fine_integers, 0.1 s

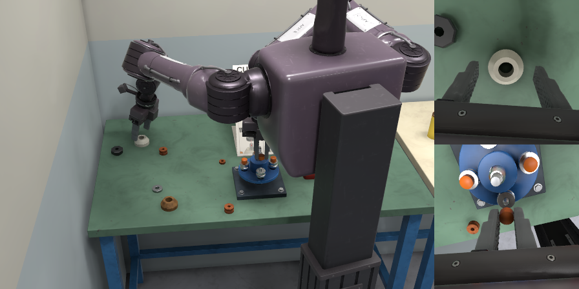R 256 70 143, 0 0 -100, -38 -92 0, 17. L 638 364 49, 17 19 -97, 74 -67 0, 67. Base. Camera -929 546 1047, 79 -23 -56, -29 -96 -2
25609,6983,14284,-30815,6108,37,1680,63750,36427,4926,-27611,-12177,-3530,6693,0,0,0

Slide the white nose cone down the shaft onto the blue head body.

25613,6989,13758,-30819,6108,39,10,63716,36389,4459,-27609,-12178,-3523,6693,-8,9,-2
